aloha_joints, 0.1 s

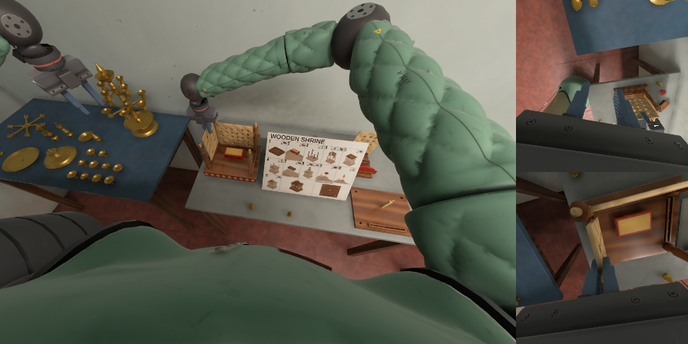R joints 94 -7 -112 84 -84 67 89, 652 330 1015, -1 0 -100, 0 -100 0, 5. L joints 116 99 -107 125 91 -99 -86, 499 605 1233, 0 0 -100, 93 -38 0, 40. Torso joints 847. Base. Head 9 59. Camera 130 20 1591, 51 8 -86, 16 -99 0
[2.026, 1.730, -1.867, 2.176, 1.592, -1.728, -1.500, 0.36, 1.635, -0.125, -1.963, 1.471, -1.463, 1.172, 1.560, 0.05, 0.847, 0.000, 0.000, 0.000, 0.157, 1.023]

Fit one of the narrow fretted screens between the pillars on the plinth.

[2.026, 1.731, -1.867, 2.176, 1.592, -1.728, -1.501, 0.36, 1.609, -0.133, -1.984, 1.457, -1.485, 1.152, 1.562, 0.00, 0.847, 0.000, 0.000, -0.001, 0.157, 1.022]
